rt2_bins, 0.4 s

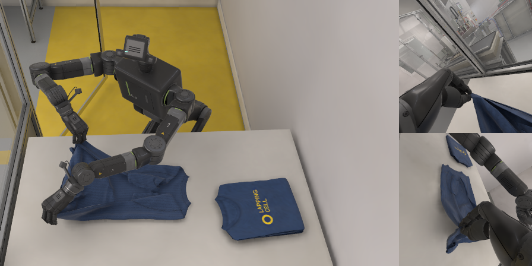R 472 -41 977, 10 0 -99, 1 100 0, 0, tips 13 41 125, 22 51 126, 3 52 126, -13 47 121, -27 49 109. L 822 130 963, 36 -5 -93, -91 20 -36, 0, tips 13 -39 125, 22 -51 126, 4 -51 126, -13 -47 122, -28 -49 109. Base. Camera 1249 968 2465, -57 -31 -76, -55 83 8

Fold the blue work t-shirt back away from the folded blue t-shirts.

0 115 125 128 128 128 124 255 128 128 128 128 128 128 128 128 128 128 128 128 128 128 128 130 129 128 128 125 128 255 128 128 128 128 128 128 128 128 128 128 128 128 128 128 128 128 128 128
